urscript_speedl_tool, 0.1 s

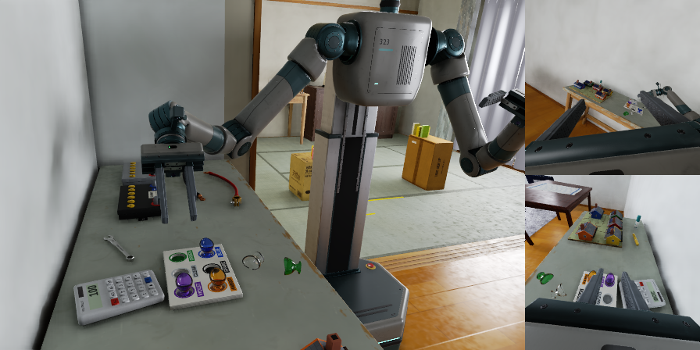R -149 299 625, 25 57 -78, -95 0 -31, 42. L 584 115 819, -76 7 -65, -61 -42 67, 128. Camera 443, 1 32 95, 100 -4 0

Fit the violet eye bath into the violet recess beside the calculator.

speedl(in_tool([0.000, 0.000, 0.005, 0.00, 0.00, 0.00]), a=5) # right
rq_move(171) # right
speedl(in_tool([0.000, 0.000, 0.001, 0.00, 0.00, 0.00]), a=5) # left
rq_move(0) # left
